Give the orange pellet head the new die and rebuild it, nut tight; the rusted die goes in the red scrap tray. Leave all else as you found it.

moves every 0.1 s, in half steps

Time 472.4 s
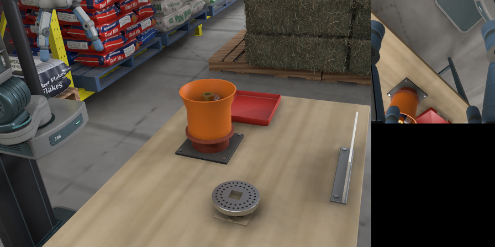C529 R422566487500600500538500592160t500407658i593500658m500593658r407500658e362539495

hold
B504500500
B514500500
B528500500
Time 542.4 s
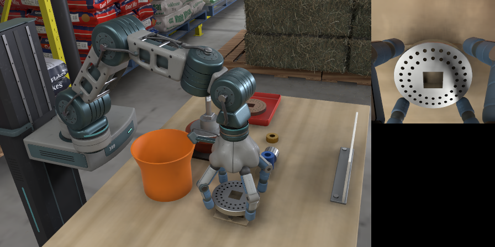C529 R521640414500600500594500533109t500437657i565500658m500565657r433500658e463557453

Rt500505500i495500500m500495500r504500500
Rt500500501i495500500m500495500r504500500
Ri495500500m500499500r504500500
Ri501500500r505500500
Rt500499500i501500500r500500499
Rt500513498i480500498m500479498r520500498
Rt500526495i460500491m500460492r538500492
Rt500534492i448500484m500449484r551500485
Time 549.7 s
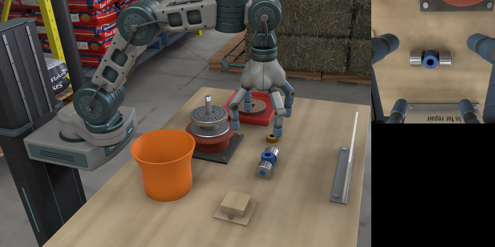C529 R544617455499600501594501534125t500428657i572500658m500572657r428500657e474553474

R528590474
R512576486
R505550497
R502522500
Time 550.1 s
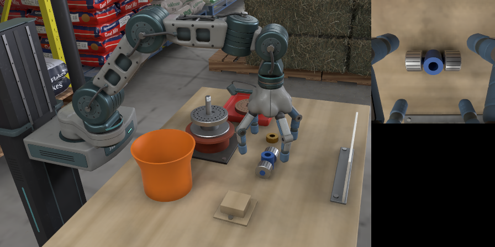C529 R547630452500600500594500534125t500428657i572500658m500572657r428500657e478557472

hold
hold
R498502500t500502500i499500500m500499500r501500500
R498520502t500513500i488500500m500488500r512500500
R498538502500498500500
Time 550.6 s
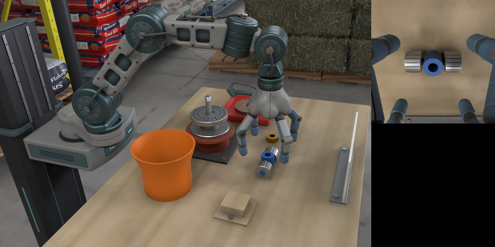C529 R547632452500600500594500534118t500432657i569500658m500569658r431500657e478557472

R498550500t500512500i488500500m500488500r512500500
R500550500i488500500m500488500r512500500
R500542500t500505500i495500500m500495500r505500500
R500530502t500505500i495500500m500495500r505500500
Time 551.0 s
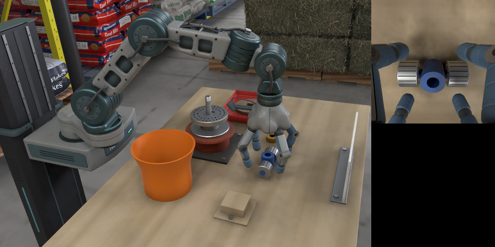C529 R547642452500600500594500534092t500444657i555500658m500555658r445500658e480559471

R500516500i495500500m500495500r505500500
R500504500t500513498i479500496m500479496r521500496
Rt500506500i491500499m500491499r509500499
Rt500498500i503500500m500503500r497500500
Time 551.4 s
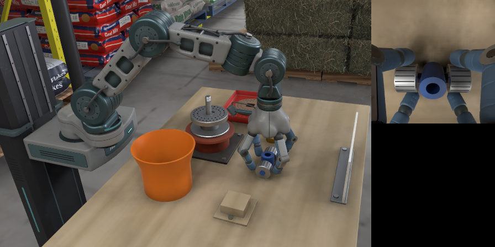C529 R547644452500600500594500534068t500455656i542500656m500542656r458500656e480559471

Rt500494501r490500502
Rm500507501
hold
Rt500505500i496500500m500496500r505500500
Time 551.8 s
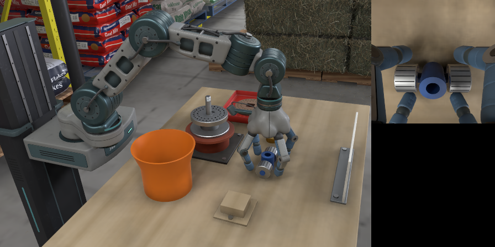C529 R547644452500600500594500534082t500449657i550500657m500551657r449500658e480559471

Rt500505500r505500500
Rt500505500m500495500r505500500
Rt500505500i496500500m500495500r505500500
Rt500505500i496500500m500496500r505500500
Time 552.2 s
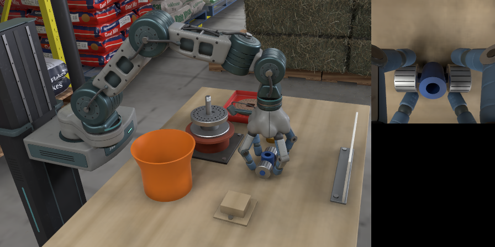C529 R547644452500600500594500534069t500456657i545500657m500545657r455500658e480559471

Rt500505500i496500500m500496500r505500500
Rt500505500i496500500m500496500r505500500
Rt500505500i496500500m500496500r505500500
Rt500499500i496500500m500496500r505500500
Ri496500501m500500501r500500499
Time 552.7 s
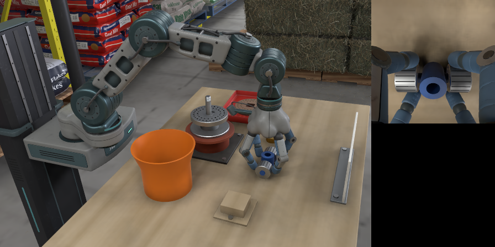C529 R547644452500600500594500534062t500459658i540500657m500540657r460500658e480559471

Rt500501499i501500500r502500499
Rt500514496i484500495m500483495r519500494
Rt500525491i466500485m500465485r536500485
Rt500531486i456500476m500455475r546500475
R500488500m500457476
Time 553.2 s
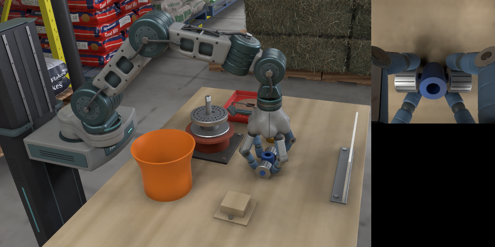C529 R547644452500600500594500534055t500463656i537500657m500537657r463500657e480559471

R500466500
R500436500500498500500
R498402502500496500500
R493390507
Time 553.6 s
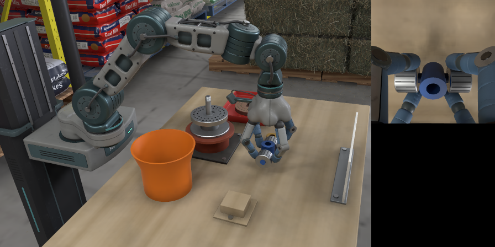C529 R547633452500600500593500536055t500463656i537500657m500537657r463500657e478557472

R484388514500498500500
R470396528500496500500e466472513
R456404540e451466517
R442418552500498500500e438462522
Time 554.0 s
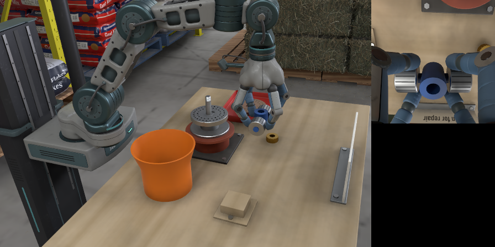C529 R541612458500600500593500538055t500463656i537500657m500537657r463500657e471551475

R434436563500496500500
R428454569500496500500
R421466572
R419478573500498502500
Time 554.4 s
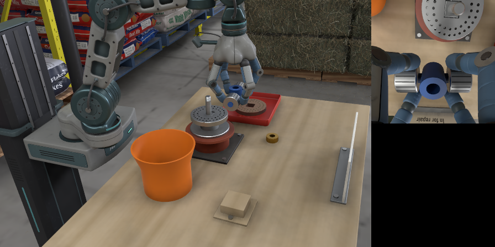C529 R526602471501600500592500540055t500463656i537500657m500537657r463500657e454543480

R421488574500496502500
R434494563
R451496546502496500500
R472498526
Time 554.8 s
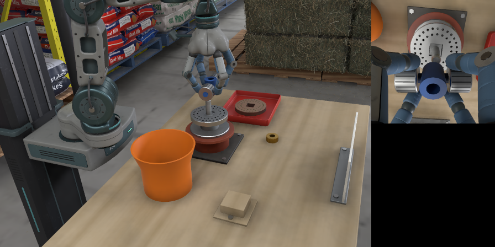C529 R512601484501600500591500542055t500463656i537500657m500537657r463500657e440540483

R488498510
hold
hold
hold
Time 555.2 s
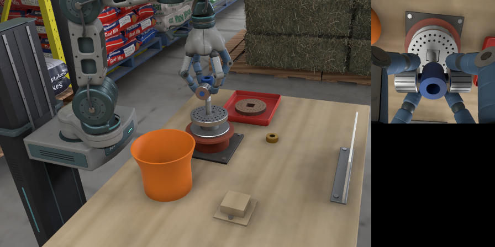C529 R511601486500600500591500542055t500463656i537500657m500537657r463500657e439539483

R498502500
R498510500
R498512500r544500474
R498510500
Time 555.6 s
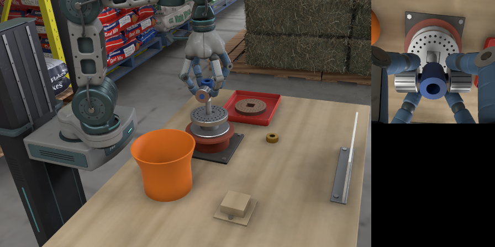C529 R511603485500600500591500542055t500463656i537500657m500537657r463500657e438539483

R498512502
R500512502
R500512500
R500510500
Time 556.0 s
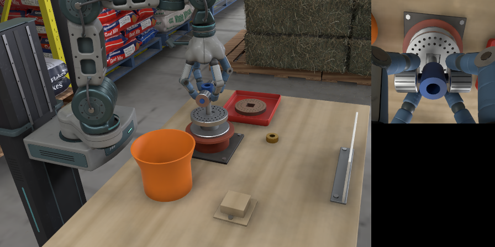C529 R511607486500600500591500542055t500463656i537500657m500537657r463500657e438539482

R498504500
hold
hold
hold
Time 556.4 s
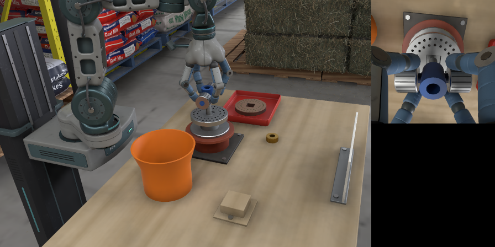C529 R511608485500600500591500542055t500463656i537500657m500537657r463500657e438539482

R500512500
R498528500
R498534500
R500528500
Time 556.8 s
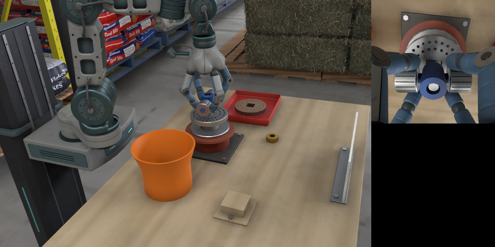C529 R511614485500600500591500542055t500463656i537500657m500537657r463500657e439540482

R500520500
R500512500
R498504500
hold
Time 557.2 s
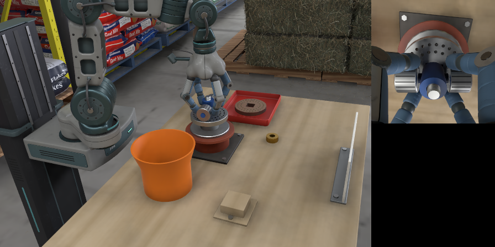C529 R511617485500600500591500542055t500463656i537500657m500537657r464500657e439540482

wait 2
R500502500t500515495i477500491m500477491r525500490
Rt500500499i501500500m500499500r501500500
Rt500498500i502500500m500502500r498500500
Rt500496500i504500500m500504500r496500500
Rt500490501i510500500m500511500r489500500
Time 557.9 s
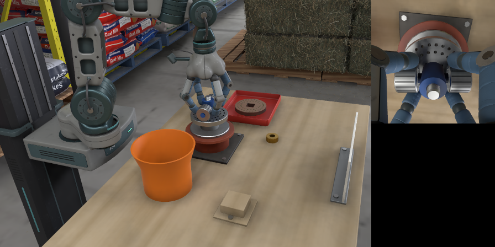C529 R511617486500600500591500542061t500460656i540500657m500540657r460500657e439540482

Rt500486501i513500500m500514500r486500500
Rt500490501m500510500
Rt500496500i505500500m500504500r495500500
Rr499500500
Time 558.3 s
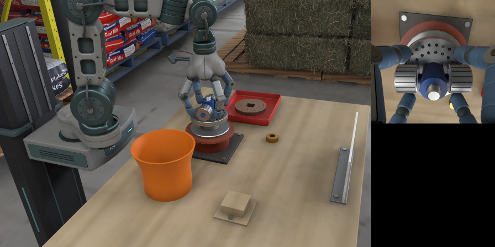C529 R511617485500600500591500542084t500448657i552500657m500552657r448500657e439540482

Rt500501500r501500500
hold
R500498500
R500486500
R500468500i500500501
R500450500
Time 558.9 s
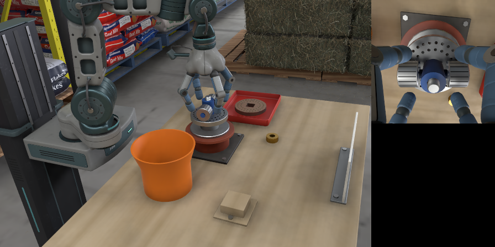C529 R511613485500600500591500542084t500448657i552500657m500552657r448500657e439540482

R500436500500496500500
R512442500500482502500
R532464501500464502500
R561486501500448500500
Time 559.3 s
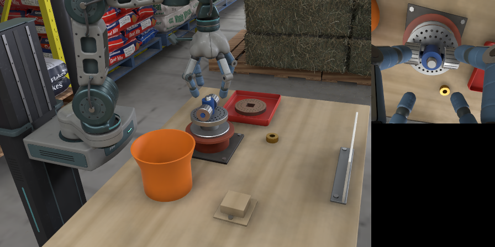C529 R515603486500600500581500558084t500449657i552500658m500552657r448500657e442540483

R587498502500440500500
R603506502498440500500
R609514503498440500500
R607526503500440498500
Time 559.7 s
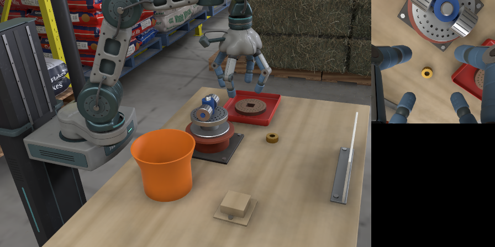C529 R536604486499600500548500588084t500449657i552500658m500552657r448500657e462544485

R601542502500440498500
R589560502500440498500
R574576502500438498500
R557590500500440498500
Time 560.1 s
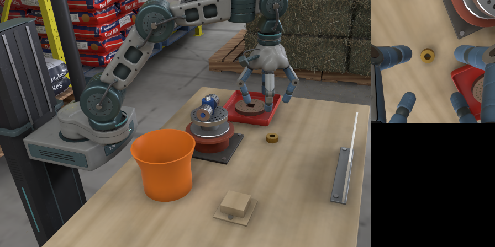C529 R554618487499600500505500600084t500449657i552500658m500552657r448500657e481555486

R540600502500440498500
R524594501499444496500
R512578502499450496500
R502552500500464498500
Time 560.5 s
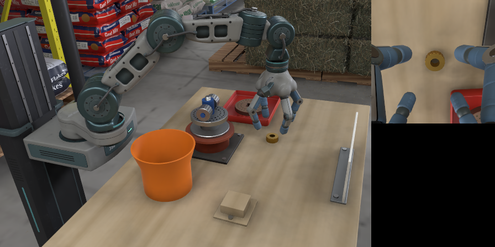C529 R558636487500600500467500594084t500449657i552500658m500552657r448500657e487562486

R500524500
hold
hold
R496520497t500506500i494500500m500494500r506500500
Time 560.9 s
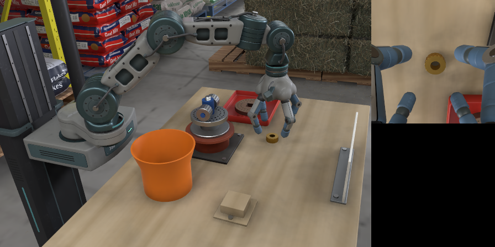C529 R558638487500600500464500593084t500449657i552500658m500552657r449500657e487563485

R492542497t500512500i488500500m500488500r512500500
R492544497t500512500i488500500m500488500r512500500
R496534499t500511500i488500500m500488500r512500500
R498520500t500504499i493500498m500494499r506500499
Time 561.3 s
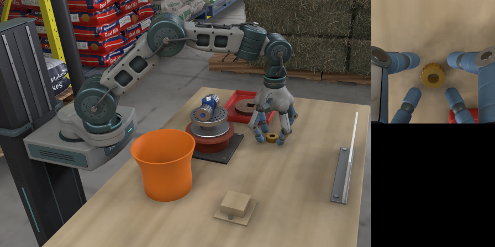C529 R557646487500600500464500593056t500463657i538500658m500538657r462500657e487564485

Rt500513495i478500492m500479493r521500493
Rt500504499i493500498m500494498r507500498
Rt500512496i481500493m500481493r519500493
Rt500497502i503500502m500502502r498500502
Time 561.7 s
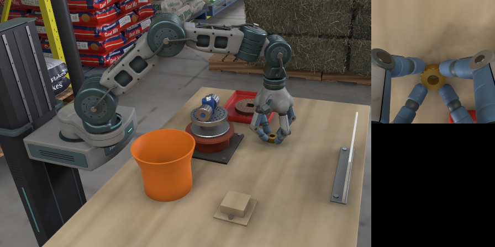C529 R557647487500600500464500593031t500473654i524500653m500524653r476500653e487565485

Rt500498503i508500504m500508504r492500504
Rt500497504i509500504
Rt500502501
Rt500505500
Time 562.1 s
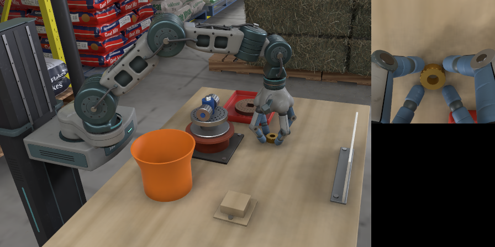C529 R557647487500600500464500593043t500471657i532500657m500533657r468500657e487565485

Rt500505500
Rt500505500
Rt500505500
Rt500502499i497500499m500497499r504500499
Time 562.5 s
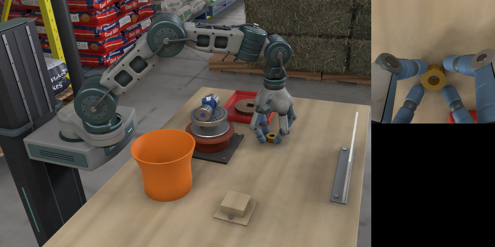C529 R557647486500600500464500593037t500477657i532500657m500533657r467500658e487565485

Rt500512494i479500492m500479492r521500492
Rt500522487i464500481m500464481r536500481
Rt500526484i461500475m500460475r539500475
R500496500500496500500i466500478r534500477
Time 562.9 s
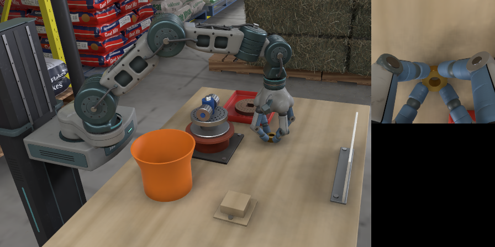C529 R557647487500600500464500593025t500481655i522500654m500526655r478500654e487565485

R500480500500482500500i467500478
R500458500500468500500
R500432500500456500500
R496412499500448500500
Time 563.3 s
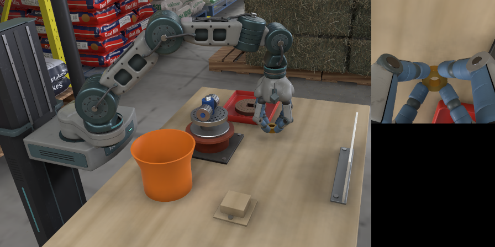C529 R557636487500600500441500581025t500481655i522500654m500526655r478500654e486563485

R488402500500446500500
R476402501500446500500
R460408500500444500500
R444418498500444500500e448472483
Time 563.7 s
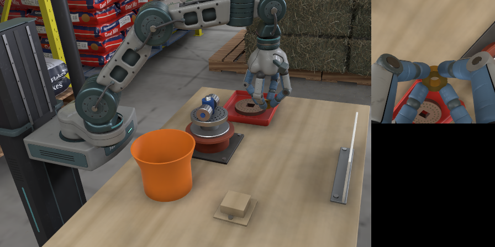C529 R551616487500600500414500551025t500481655i522500654m500526655r478500654e480557485

R428432498500444500500e437472475
R414446496500446500500e425464473
R403464498500446502500e419460476
R399476502500446502500
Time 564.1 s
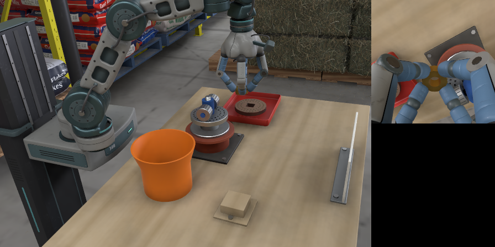C529 R533605486501600499401501513025t500481655i522500654m500526655r478500654e465550479

R397488500502444502500
R399496498502446502500
R415502500502452502500
R435506501502462502500
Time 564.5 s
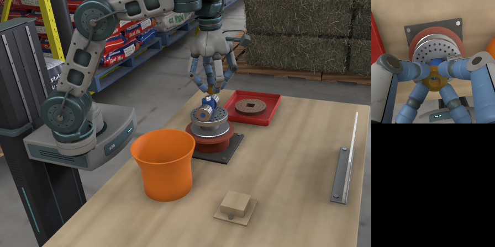C529 R514603485501600499403501476025t500481655i522500654m500526655r478500654e448548474

R465506501502478502500
R488506502502492502500
hold
hold
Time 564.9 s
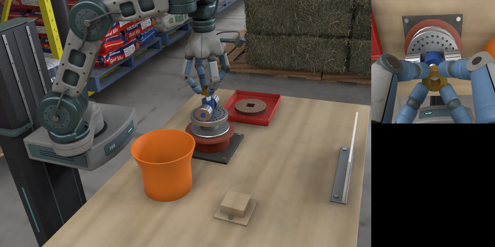C529 R511603485500600500405500469025t500481655i522500654m500526655r478500654e445548473

hold
hold
R504508501
R506514501
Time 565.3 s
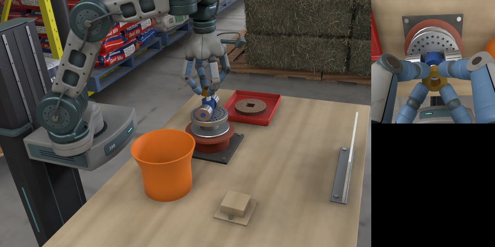C529 R511605486500600500405500469025t500481655i522500654m500526655r478500654e445548473

R504516501
R500514502500508500500t500523486i467499478m500462475r533499478
R500510500500550500500
R500504498502596500500
